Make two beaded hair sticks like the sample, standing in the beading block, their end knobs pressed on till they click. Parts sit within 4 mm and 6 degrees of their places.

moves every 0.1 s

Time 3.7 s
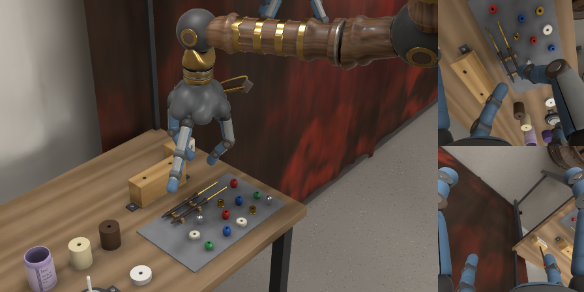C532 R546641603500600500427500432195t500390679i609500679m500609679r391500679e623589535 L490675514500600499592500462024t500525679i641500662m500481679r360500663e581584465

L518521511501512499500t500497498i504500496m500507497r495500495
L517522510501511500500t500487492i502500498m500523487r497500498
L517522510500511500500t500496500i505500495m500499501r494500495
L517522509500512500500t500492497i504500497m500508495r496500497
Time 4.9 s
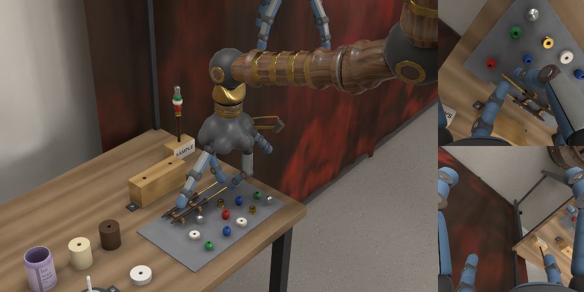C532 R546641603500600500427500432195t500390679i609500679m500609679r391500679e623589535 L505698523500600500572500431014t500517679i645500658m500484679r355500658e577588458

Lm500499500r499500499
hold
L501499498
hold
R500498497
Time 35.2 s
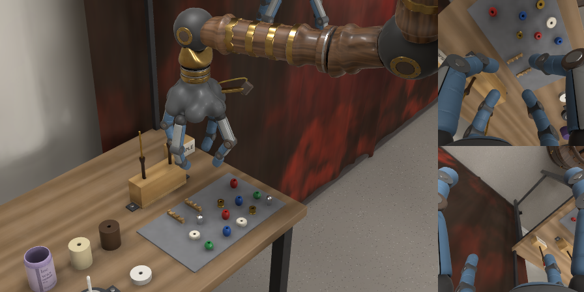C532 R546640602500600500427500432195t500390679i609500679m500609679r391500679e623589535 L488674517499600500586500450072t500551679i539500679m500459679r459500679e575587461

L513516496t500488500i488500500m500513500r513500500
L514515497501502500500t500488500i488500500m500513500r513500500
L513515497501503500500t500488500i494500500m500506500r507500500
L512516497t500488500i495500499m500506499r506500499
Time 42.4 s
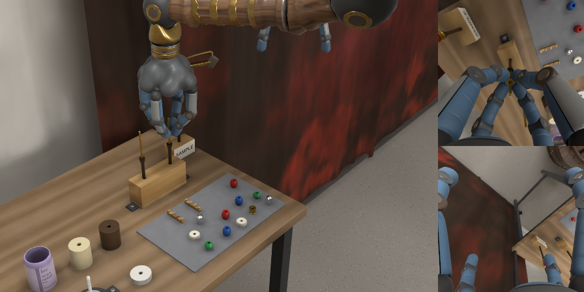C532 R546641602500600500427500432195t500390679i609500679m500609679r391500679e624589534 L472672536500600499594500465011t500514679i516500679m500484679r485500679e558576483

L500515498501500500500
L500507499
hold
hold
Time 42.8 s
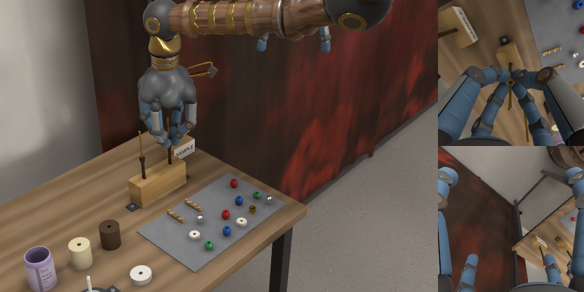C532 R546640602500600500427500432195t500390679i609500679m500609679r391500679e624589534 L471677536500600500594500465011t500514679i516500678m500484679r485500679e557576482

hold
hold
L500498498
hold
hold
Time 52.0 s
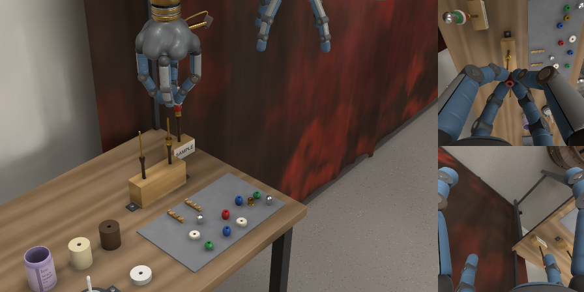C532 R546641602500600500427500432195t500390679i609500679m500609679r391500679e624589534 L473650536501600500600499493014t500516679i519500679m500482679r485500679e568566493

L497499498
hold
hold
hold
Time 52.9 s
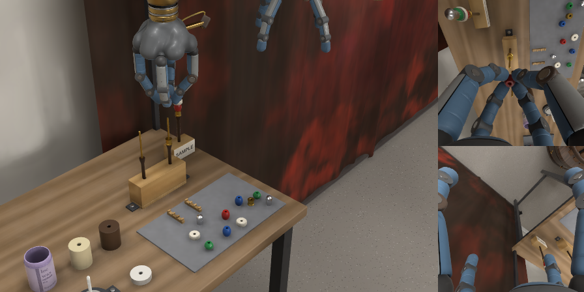C532 R546641602500600500427500432195t500390679i609500679m500609679r391500679e624589534 L472650536500600500600500493014t500516679i519500679m500482679r485500679e567567493

hold
hold
L499506499
L499513500
L499516499
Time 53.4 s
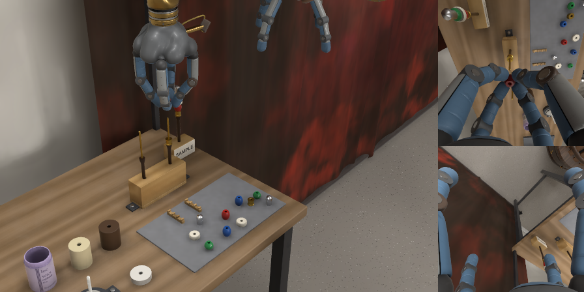C532 R546641602500600500427500432195t500390679i609500679m500609679r391500679e624589534 L472653536500600500600500493014t500516679i519500679m500483679r485500679e566567493

L499515498
L500514498
L501513499
L501514498
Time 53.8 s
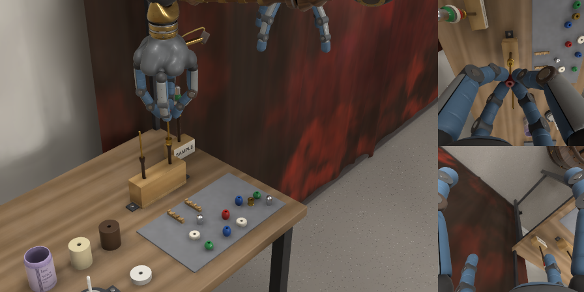C532 R546641602500600500427500432195t500390679i609500679m500609679r391500679e624589534 L472660536500600500600500493014t500516679i519500679m500483679r485500679e564569491

L500518498
L500522498
L500523498e489501499
L500518498
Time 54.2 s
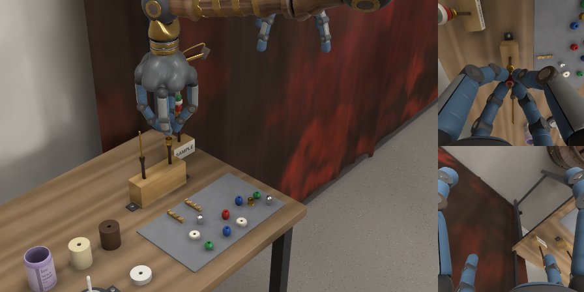C532 R546641602500600500427500432195t500390679i609500679m500609679r391500679e624589534 L472668536500600500600500493014t500516679i519500679m500483679r485500679e561570490

L500511498
L500505498
hold
hold
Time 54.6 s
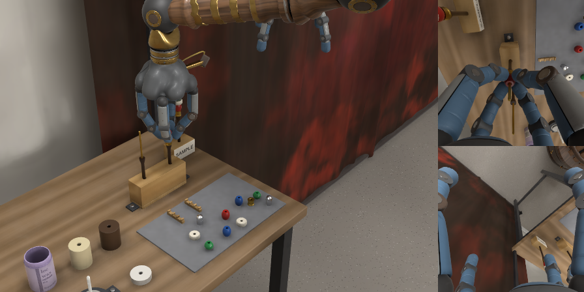C532 R546641602500600500427500432195t500390679i609500679m500609679r391500679e624589534 L471673536500600500600500493014t500516679i519500679m500483679r485500679e560571489

hold
hold
L500499498t500497498i495500498m501506497r502500499
Lt500499500i499500500m500501500r501500500
Lt500501500i501500500m500499500r499500500
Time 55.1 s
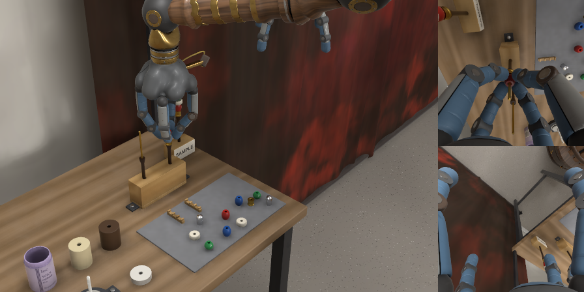C532 R546641602500600500427500432195t500390679i609500679m500609679r391500679e624589534 L471673536500600500600500493014t500516679i519500679m500482680r485500679e560571489

Lt500501500i501500500m500498500r498500500
Lt500502499i502500499m500498499
Lt500503500i502500500m500497500r497500500
Lt500507500i507500500m500494500r493500500
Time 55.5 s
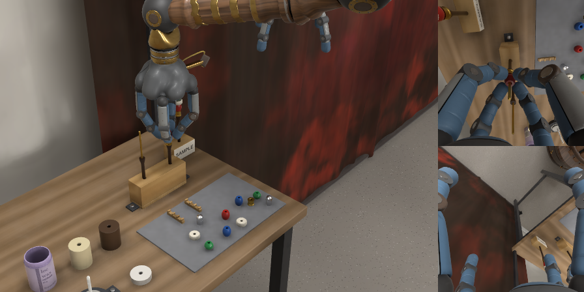C532 R546641602500600500427500432195t500390679i609500679m500609679r391500679e624589534 L471673536500600500600500493019t500518679i521500679m500480679r483500679e560571489

Lt500506500i505500500m500495500r493500500
Li502500500
Lm500499500
L500495499
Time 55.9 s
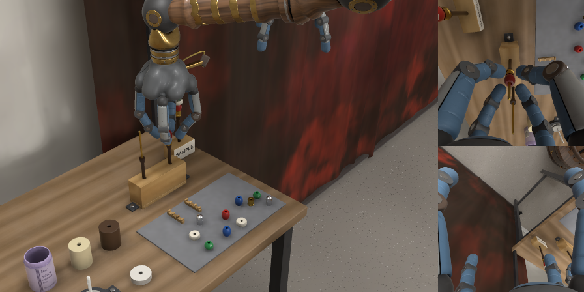C532 R546641602500600500427500432195t500390679i609500679m500609679r391500679e624589534 L471673536500600500600500493030t500524679i525500679m500475679r476500679e560571489

L501486499
L501476499
L500465498
L500461499e507490511
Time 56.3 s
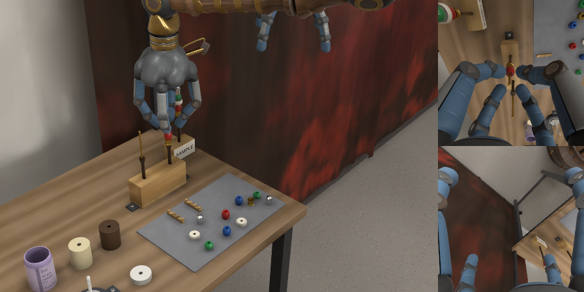C532 R546641602500600500427500432195t500390679i609500679m500609679r391500679e624589534 L471663535500600500600500493030t500524679i525500679m500475679r476500679e564570490

L500468499
L500478498
L500489498
hold
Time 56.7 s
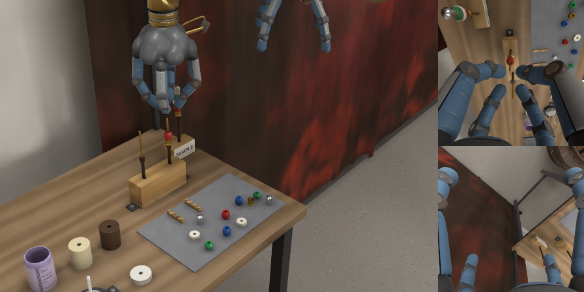C532 R546641602500600500427500432195t500390679i609500679m500609679r391500679e624589535 L472652536500600500600500493030t500524679i525500679m500475679r476500679e566567493

hold
Lt500502500i502500501m500499500r498500501
Lt500517505i524500507m500484505r483500506
Lt500545508i559500508m500454508r440500507
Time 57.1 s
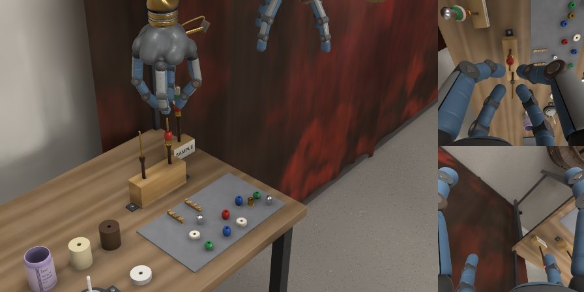C532 R546641602500600500427500432195t500390679i609500679m500609679r391500679e624589534 L472653536500600500600500493038t500529680i530500681m500472680r472500681e566567493

Lt500561504i598500490m500430502r401500490
Lt500560496i590500477m500433494r402500474
Lt500541492i558500475m500456491r436500472
Lt500522494i523500485
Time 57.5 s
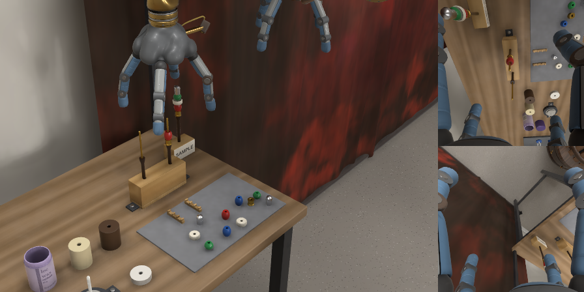C532 R546641602500600500427500432195t500390679i609500679m500609679r391500679e624589534 L472653536500600500600500493184t500601682i633500669m500397681r365500666e566567493

Lt500509497i508500493r489500491
Li508500493
hold
hold
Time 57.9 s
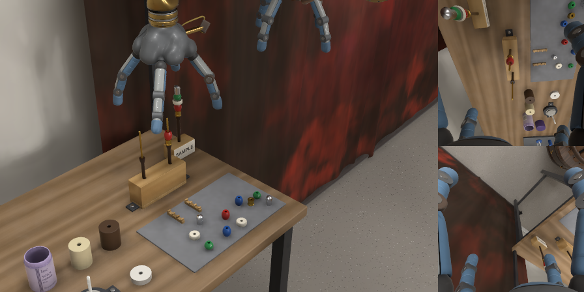C532 R546641602500600500427500432195t500390679i609500679m500609679r391500679e624589534 L472653536500600500600500493196t500610679i644500659m500390679r354500658e566567493

L502500496t500491500i502500498m500506500
L505500494t500487500m500512500
L508501492500499500500t500489500m500512500
L511502490t500492500m500512500
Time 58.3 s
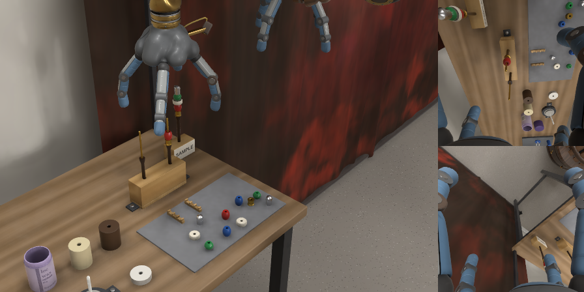C532 R546641602500600500427500432195t500390679i609500679m500609679r391500679e624589534 L474653534500600500600500494177t500598679i645500658m500401679r354500658e569568491

L512504487500498500500t500495500m500512500
L514506486500498500500t500495500m500512500
L515509485500498500500t500495500m500512500
L515510485500497500500t500493500m500512500
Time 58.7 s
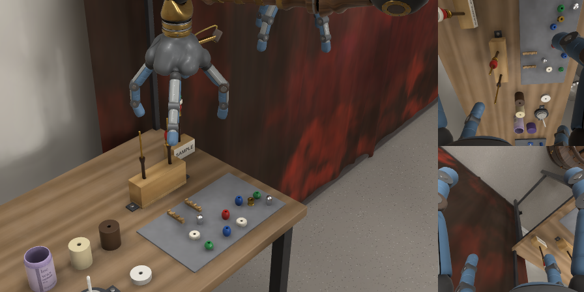C532 R546641602500600500427500432195t500390679i609500679m500609679r391500679e624589535 L479655529500600500600500496158t500592679i646500658m500414679r354500658e575572486

L515511485500497500500t500492500m500512500e511503493
L516512485500498499500t500492500m500512500
L515512486500498499500t500492500m500512500
L514513486499497500500t500492500m500512500
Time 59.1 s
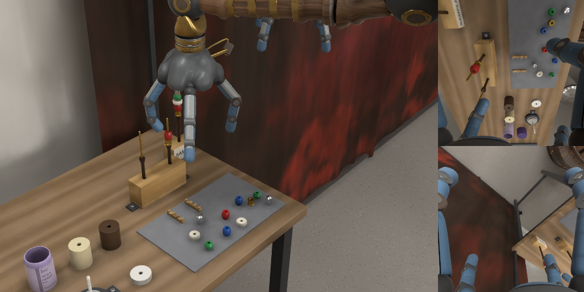C532 R546641602500600500427500432195t500390679i609500679m500609679r391500679e623589535 L486661522500600500600500500131t500581679i646500658m500430679r354500658e581574482

L514513486500497500500t500491500m500512500
L514513486500498500500t500491500m500512500
L514514486500498500500t500491500m500512500
L514515487500497499500t500489500m500512500
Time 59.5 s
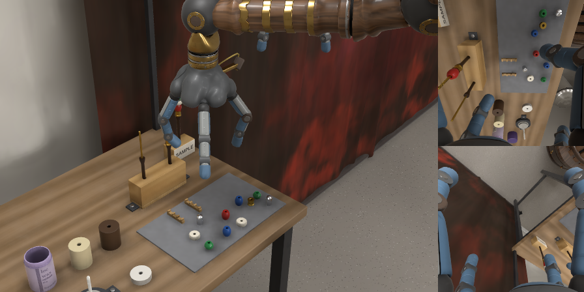C532 R546641602500600500427500432195t500390679i609500679m500609679r391500679e623589535 L492668517499600500600501505105t500569679i646500657m500445679r354500658e587576476

L514515487500497499500t500488499m500512496
L514515487500498500500t500488499m500512491
L513515487500498500500t500488500m500510490
L513515487500497500500t500489500m500511488
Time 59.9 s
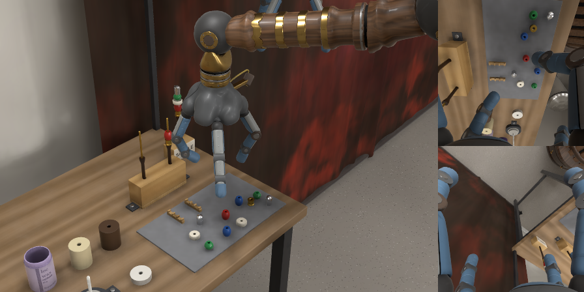C532 R546641602500600500427500432195t500390679i609500679m500609679r391500679e623589535 L498675511500600500600500509074t500554679i646500657m500460671r354500658e592577472

L512515488500497500500t500489496m500512492
L513516488500498499500t500488490m500511495
L512516488500498500500t500490489m500502499
L512516488499497500500t500488489m500504500
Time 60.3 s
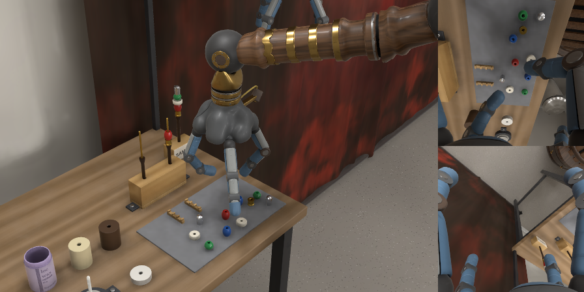C532 R546641602500600500427500432195t500390679i609500679m500609679r391500679e623589535 L504682506500600500599500513047t500539670i646500657m500472663r354500658e596577469

L512517488500497500500t500489493m500502500
L511518489500498500500t500491496
L511517489500498500500t500495499
L510517490500497500500t500502501i498500502m500509495r502500501
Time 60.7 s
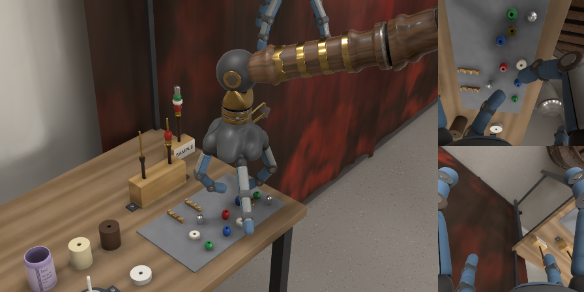C532 R546641602500600500427500432195t500390679i609500679m500609679r391500679e623589535 L509690502500600500599500517034t500527663i646500657m500474663r354500658e598578467

L509517491t500508502i501500500m500501500r500500499
L507515492500498500500t500500499m500499501r499500499
L505513494t500495499
L504511496500499500500
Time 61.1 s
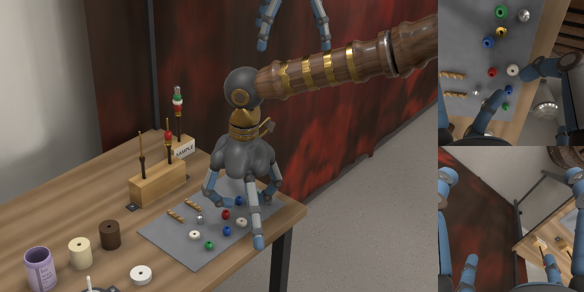C532 R546641602500600500427500432195t500390679i609500679m500609679r391500679e623589535 L512697499500600500598500520034t500529663i645500658m500475663r353500657e598578465

L502509497
L501506498
L501502498
hold
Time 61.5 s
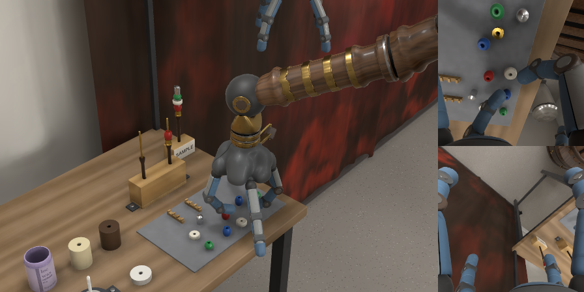C532 R546641602500600500427500432195t500390679i609500679m500609679r391500679e623589535 L513700498500600500598500520031t500526663i644500659m500475663r354500657e598579465

hold
hold
L499507499
L499514500
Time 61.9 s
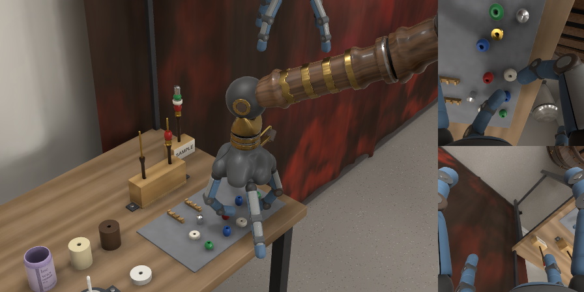C532 R546641602500600500427500432195t500390679i609500679m500609679r391500679e623589535 L513703499500600500598500520031t500526663i644500659m500475663r354500657e597579465

L499517499
L500517499
L500513499
L500508499
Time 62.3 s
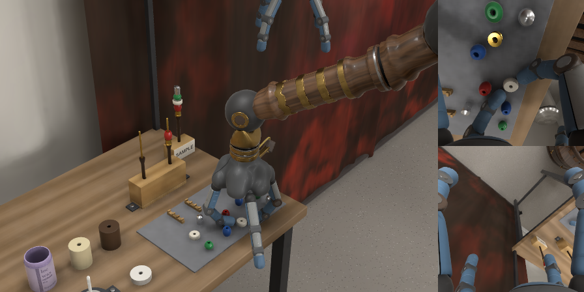C532 R546641602500600500427500432195t500390679i609500679m500609679r391500679e623589535 L513709499500600499598500520031t500526663i644500659m500475663r354500657e593581464

L500504498
hold
hold
hold
Lt500496500m500505500
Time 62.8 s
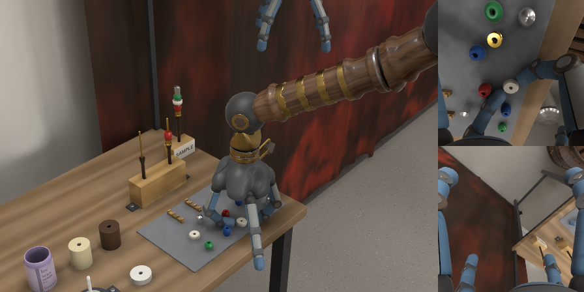C532 R546641602500600500427500432195t500390679i609500679m500609679r391500679e623589535 L513710499500600500598500520031t500525663i644500659m500475663r354500657e592581464

hold
Lt500496500m500505500
Lt500496500m500505500
Lt500496500m500505500
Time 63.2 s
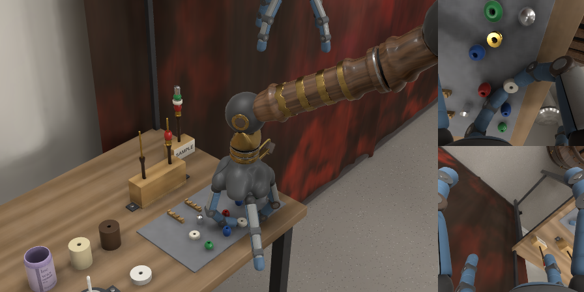C532 R546641602500600500427500432195t500390679i609500679m500609679r391500679e623589535 L513710499500600500598500520021t500520662i644500659m500480663r354500657e592581464

L500500499t500500499m500501499r501500501
Lt500499498i499500500m499504497r504500504
Lt500497497i494500505m500505495r507500506
Lt500497498i491500507m500505497r507500506
